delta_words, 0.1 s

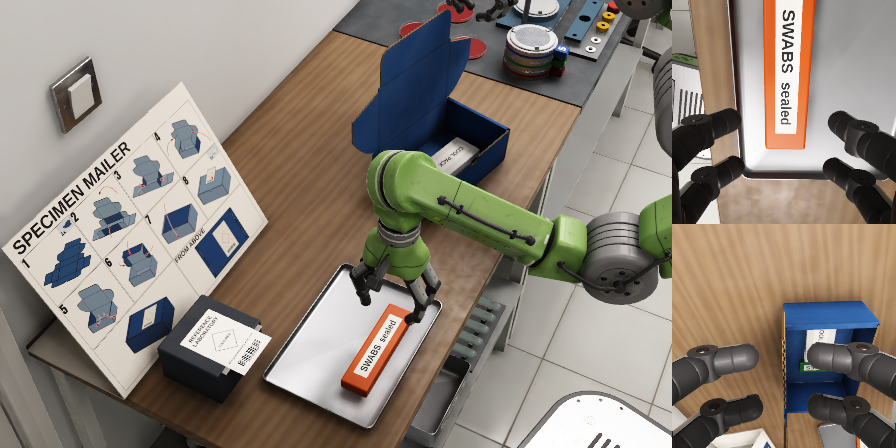R 261 896 1395, -16 97 -20, 74 -2 -67, 28, tips 18 -22 131, 18 22 131, -18 22 131, -18 -22 131. L 91 1032 828, 0 100 1, -88 0 48, 57, tips 18 37 147, 18 -37 147, -18 -36 146, -18 37 147. Base. Camera 1129, 0 72 69, 100 0 0

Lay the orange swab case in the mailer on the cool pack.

R down 1 tipaway 0t500500500i500500500m500501500r500500500 L left 19 down 17 near 27 tipaway 0 close 1t500499499i500500499m500500500r500500499 B500500500
